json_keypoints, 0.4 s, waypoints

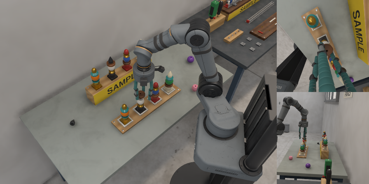R 440 -130 1003, 0 1 -100, 95 -32 0, 56. Base. Camera 276 707 2027, 14 -63 -76, -98 -22 0
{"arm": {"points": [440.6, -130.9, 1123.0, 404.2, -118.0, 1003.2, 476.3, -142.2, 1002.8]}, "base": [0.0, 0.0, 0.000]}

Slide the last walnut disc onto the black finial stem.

{"arm": {"points": [440.6, -130.8, 1113.0, 406.7, -118.8, 993.1, 474.0, -141.4, 992.9]}}
